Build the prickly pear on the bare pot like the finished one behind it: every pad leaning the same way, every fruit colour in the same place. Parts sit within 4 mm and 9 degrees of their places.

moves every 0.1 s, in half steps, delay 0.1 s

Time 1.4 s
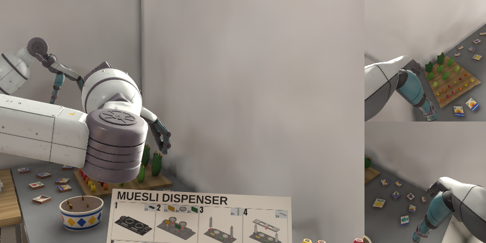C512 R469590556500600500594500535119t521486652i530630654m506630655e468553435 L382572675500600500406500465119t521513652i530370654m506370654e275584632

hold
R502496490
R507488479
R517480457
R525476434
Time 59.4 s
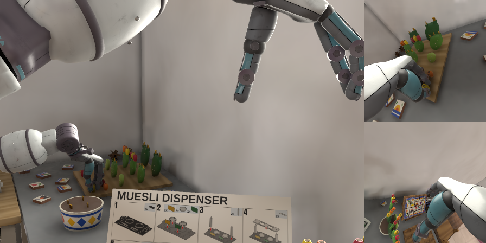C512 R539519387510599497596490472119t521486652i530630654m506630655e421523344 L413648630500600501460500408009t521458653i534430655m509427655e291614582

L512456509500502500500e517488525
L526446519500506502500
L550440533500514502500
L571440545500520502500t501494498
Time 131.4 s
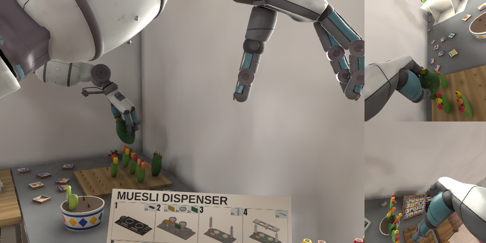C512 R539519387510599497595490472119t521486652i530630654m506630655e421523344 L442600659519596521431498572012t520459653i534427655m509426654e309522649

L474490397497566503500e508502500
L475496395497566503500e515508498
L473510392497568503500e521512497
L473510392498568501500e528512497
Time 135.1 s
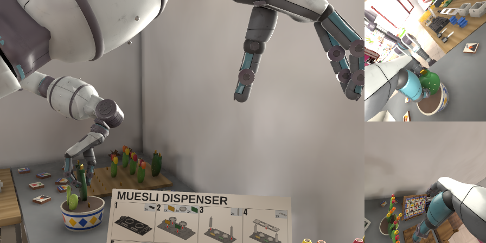C512 R539519387510599497595490472119t521486652i530630654m506630655e421523344 L415626578511597480586501551012t521459653i534427655m509426654e338539640

hold
L500502500t501494499i499505499m500502499e504494501
L500504500t500501500i500501500m500501500
Li500499500m500499500
Lm500499500
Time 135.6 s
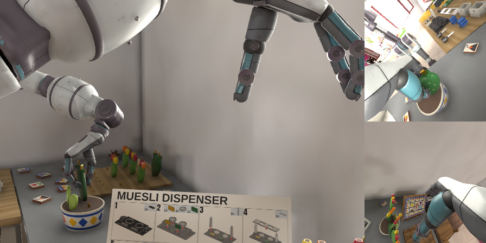C512 R539519387510599497596490472119t521486652i530630654m506630655e421523344 L414626578511597480586501551014t520461654i534426656m509426654e338538640

Lt501500500i500498500m500498500
L500498500t500501500m500498500
L500492500t500505500i500494500m500495500
L500486500t500508499i499491499m500492500
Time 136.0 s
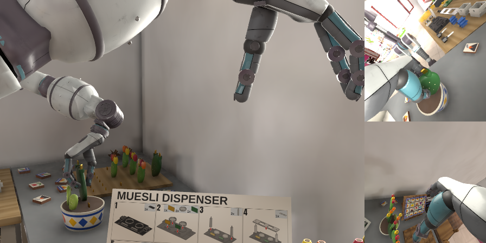C512 R539519387510599497596490472119t521486652i530630654m506630655e421523344 L415626578511597480586501551018t520462654i534424656m509423654e338538640

L500468498t501508500i499491499m500491500
L500448498t501505500m500495500
L500430500m500498500
L498422500500498500500e491466510
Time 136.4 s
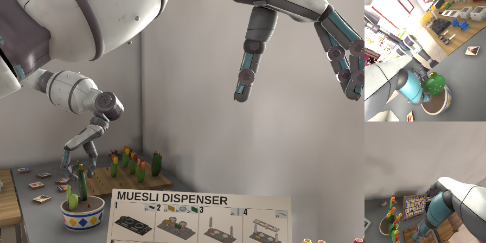C512 R539519387510599497595490472119t521486652i530630654m506630655e421523344 L415616578511597480586501551034t521469653i533415655m509415654e337534642

L500416502500488500500e482462514
L501414504498476500500e471464516
L500424508498462500500e455470516
L505434514498448500500e442472517
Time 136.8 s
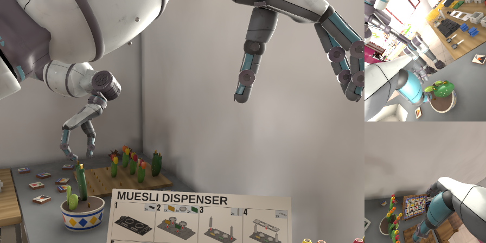C512 R539519387510599497596490472119t521486652i530630654m506630655e421523344 L415598579515597482576500565034t521470653i533415655m509415654e330527645

L503448519498440500500e434474517
L505458522498436500500e428476515
L510462527499432498500e425478512
L515470532499432496500e425478510
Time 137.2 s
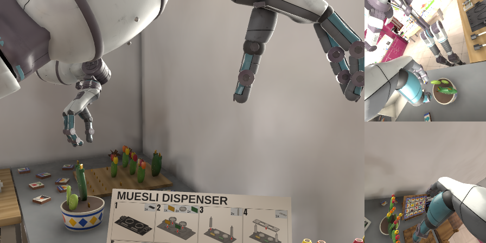C512 R539519387510599497595490472119t521486652i530630654m506630655e421522344 L417587584522597491538500593034t521470653i533415655m509415654e316521648

L516486537499432498500e432482508
L520494542499432498500
L528504554499432496500
L532520564501434496500
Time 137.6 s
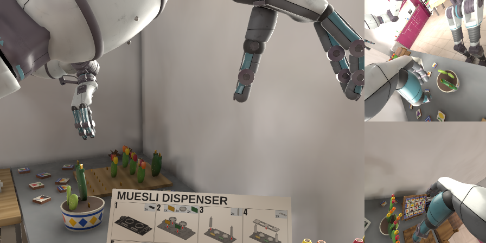C512 R539519387510599497595490472119t521486652i530630654m506630655e421523344 L422586594524597503488500599034t521470653i533415655m509415654e303518649

L539536576501434496500
L547546586501432496500
L554552596500432498500e500502500
L559554601502432499500
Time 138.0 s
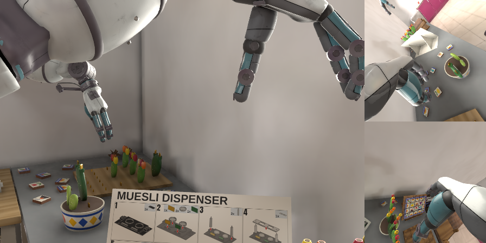C512 R539519387510599497595490472119t521486652i530630654m506630655e421523344 L431594612520597514442500581034t521470653i533415655m509415654e300518649

L563554604503434497500
L561552602503436497500
L561544602504438499500
L562540598504438499500
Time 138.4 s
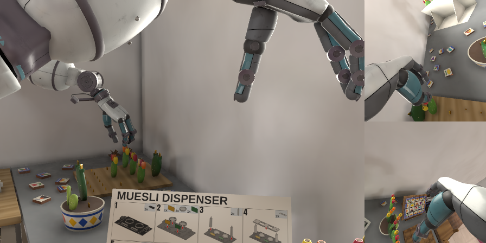C512 R539519387510599497595490472119t521486652i530630654m506630655e421523344 L444605634510597523411499546034t521470653i533415655m509415654e308522649

L566538601505438497500
L567538605504436499500e571526489
L568538608504434499500e584528484
L570534606504434499500e592532478
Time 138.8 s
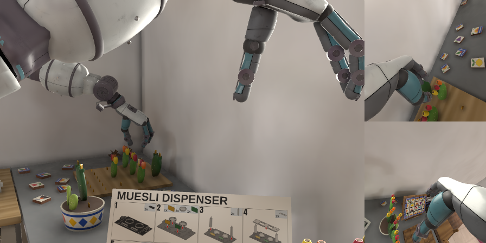C512 R539519387510599497595490472119t521486652i530630654m506630655e421523344 L458612656498597525400498500034t521470653i533415655m509415654e323527646

L561532594506442500500e589532475
L551526577506452500500e581526473
L536522554504466499500
L522516534504478499500
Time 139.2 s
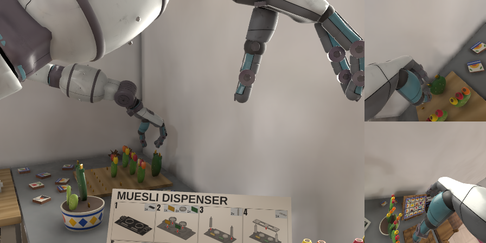C512 R539519387510599497595490472119t521486652i530630654m506630655e421522344 L470618672489597524406498465034t521470653i533415655m509415654e340533641

L510514519504488501500
L504506509
L501502504
L500502502
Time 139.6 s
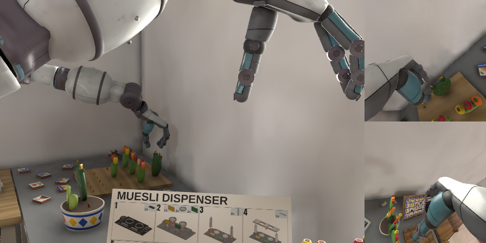C512 R539519387510599497595490472119t521486652i530630654m506630655e421523344 L471619675487596524409498460034t521470653i533415655m509415654e343534639

hold
hold
hold
L502522500500498498500t500495500i500503500m500503500
L503546503t500494500i500505500m500505500
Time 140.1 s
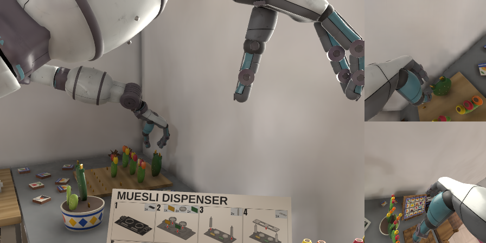C512 R539519387510599497596490472119t521486652i530630654m506630655e421523344 L471620675488596525409499460034t521470653i533415655m509415654e344535639

L503566503t500494500
L503570503t500495500i500505500m500505500
L502566499t500495500i500505500m500505500
L498558500t500495500i500505500m500505500e513522489
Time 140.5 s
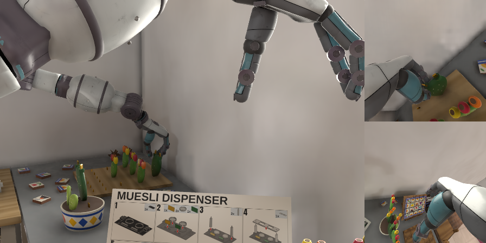C512 R539519387510599497595490472119t521486652i530630654m506630655e421523344 L471634675488596524409499459021t521463653i533420655m509421654e347542636

L500538500t500495500i500505500m500505500
L500524500t500495500i500505500m500505500
Lt500499500i500501500m500501500
Lt501495498i500502499m500501499
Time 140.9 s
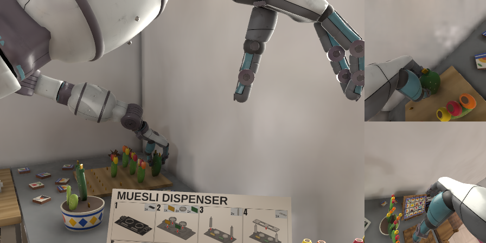C512 R539519387510599497595490472119t521486652i530630654m506630655e421523344 L471641675488596525409499459013t521459654i534425655m509426655e349544634

Lt501490496i499504498m500503498
Lt501487496i499506498m500505498
L500502500
hold
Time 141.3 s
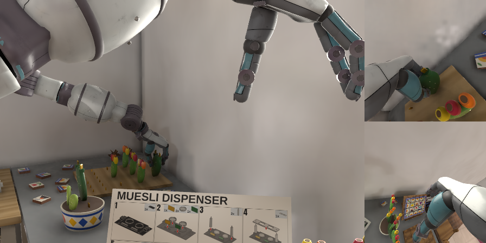C512 R539519387510599497596490472119t521486652i530630654m506630655e421523344 L471641675488596525409499459012t521458653i533425655m509426654e349544634

L500498500
L500486500
L500468500
L500444492
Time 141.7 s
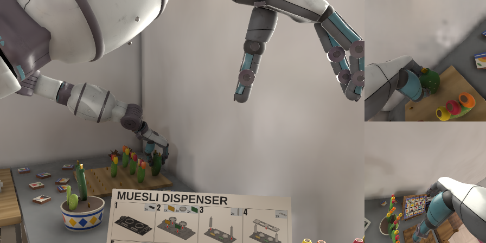C512 R539519387510599497596490472119t521486652i530630654m506630655e421523344 L471638675488596525409499459012t521458653i534425655m509426654e348543635

L497430479
L498424452500500500500e477464519
L497422427e477464519
L497428403e480470514
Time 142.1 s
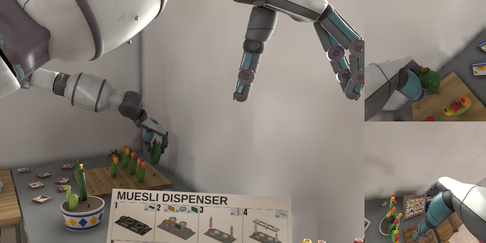C512 R539519387510599497595490472119t521486652i530630654m506630655e421523344 L471622666489596525409500459012t521457653i534425655m509426655e342536639

L493438389e487480511
L491446380498498501500e492484506
L486456375e499490504
L484456372e504492501
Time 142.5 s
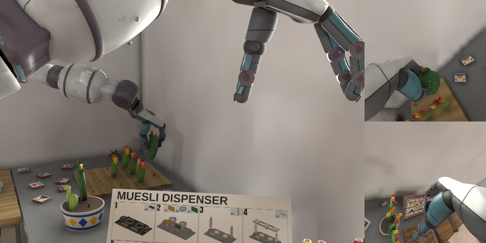C512 R539519387510599497595490472119t521486652i530630654m506630655e421523344 L468610641489596525409500458012t521457653i534425655m509426655e339532641

L477466371498498501500e506496500
L470472373498496501500e509500498
L463478373496496501500e510504494
L455484373496496501500t502490497m499506497e510508494
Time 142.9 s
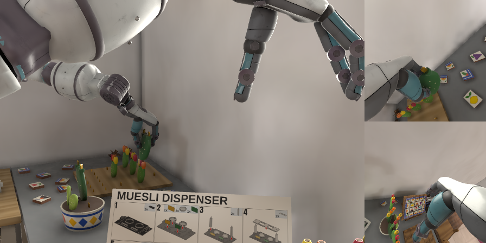C512 R539519387510599497596490472119t521486652i530630654m506630655e421523344 L462604614489597523410500456012t521457653i534425655m509426655e340532641

L448490376496496501500e512510493
L439502380e512516493
L434504385498496501500e512520493
L427514389e511524490
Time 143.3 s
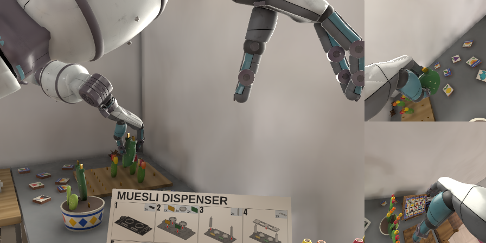C512 R539519387510599497595490472119t521486652i530630654m506630655e421523344 L449602588489597521411500454012t522458653i534425655m509426654e342535640

L421524394498498501500e511530488
L421530402e510534486
L423544413e510540484
L437550431500498502500e508540483
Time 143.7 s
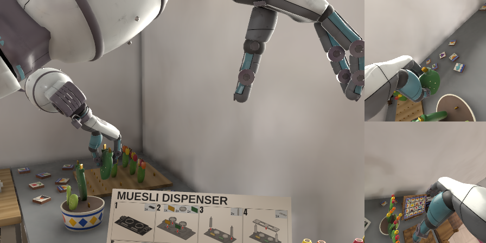C512 R539519387510599497596490472119t521486652i530630654m506630655e421523344 L432608568489597520412500453012t522458653i534425655m509426654e344542637

L454556452e506538483
L474548473e501528488
L488538489e500520494
L497522497t501489497m500504498e499510498
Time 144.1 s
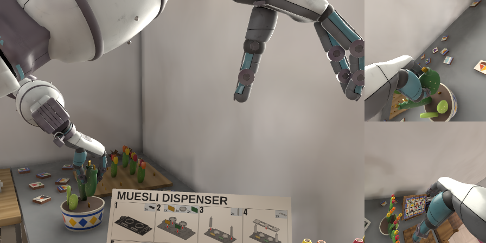C512 R539519387510599497595490472119t521486652i530630654m506630655e421523344 L425618561489597520412499453012t522458653i534425655m509426654e344549634

L499512498
hold
hold
hold
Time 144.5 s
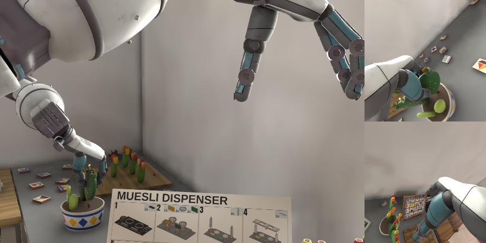C512 R539519387510599497595490472119t521486652i530630654m506630655e421523344 L425620561488597519412499453012t522458653i534425655m509426654e344549634

hold
hold
L497502497495504495500
L494506492492506492500
L495508495
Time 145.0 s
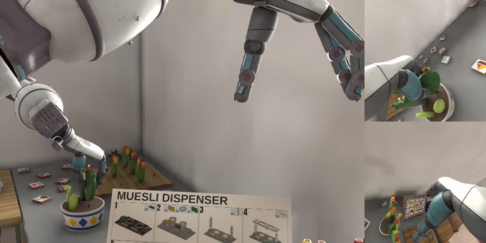C512 R539519387510599497596490472119t521486652i530630654m506630655e421523344 L424620560492598517411500455012t522458653i534425655m509426654e342550635

L498508500
L501508504
L501512504
L501514502
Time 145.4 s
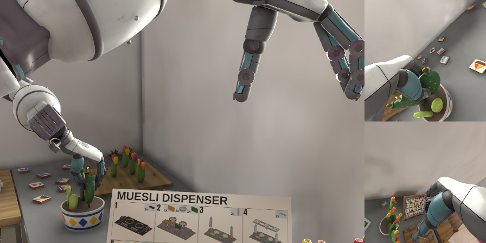C512 R539519387510599497596490472119t521486652i530630654m506630655e421523344 L424622560492598516411500455012t522458653i534425655m509426654e340550635

L500516500
L500514498
L499512498
L500508500
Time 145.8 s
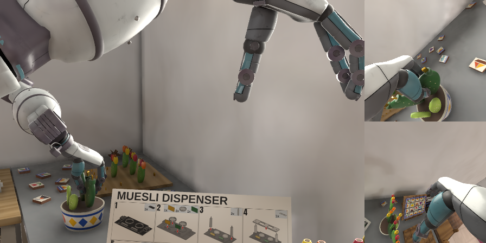C512 R539519387510599497595490472119t521486652i530630654m506630655e421523344 L424626560492598516411500455012t522458653i534425655m509426654e340552634

hold
L500500500
hold
hold
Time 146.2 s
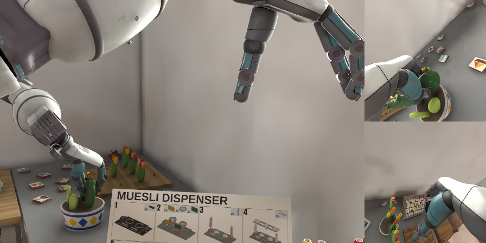C512 R539519387510599497596490472119t521486652i530630654m506630655e421523344 L424626560492598516411500455012t522458653i533425655m509426654e340552634

L500502500t501492498i499505498m500503499
Lt500497500i500502500m500501500
Lt500501500i500499500m500499500
hold
Lt500501500i500499500m500499500
L500500500t500501500i500499500m500499500
L500494500t500503500i500497500m500497500
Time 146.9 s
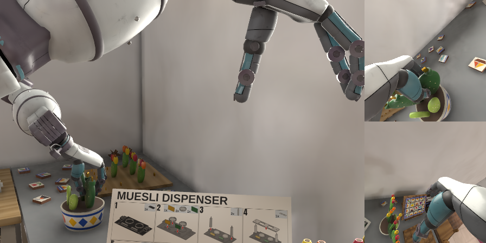C512 R539519387510599497596490472119t521486652i530630654m506630655e421523344 L424626560492598516411500455016t521460653i534423655m509424654e340552634

L500486500t500507500i500493500m500493500
L500468500t500509500i500492500m500491500e504482507
L500452500e506474508
L500440498i500498500e506474510
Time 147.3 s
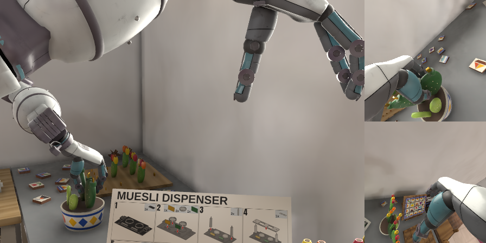C512 R539519387510599497596490472119t521486652i530630654m506630655e421523344 L424621560492598516411500455030t521467653i534416655m509417654e341549635

L500436500e506474508
L500440502e504474509
L502442509500500500500e497472512
L505458528498500500500e479470517
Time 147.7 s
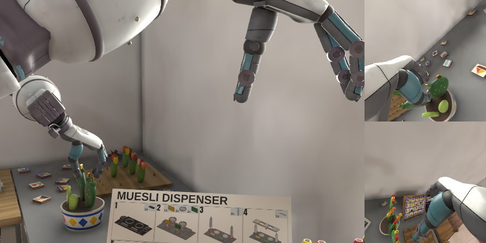C512 R539519387510599497595490472119t521486652i530630654m506630655e421523344 L424608560493598516411501455034t521469653i534415655m509415654e341543637

L511474554496500499500e459468525
L517486582494502499500e435464531
L521494604493502496500e418462531
L522502619489500493500e406460528
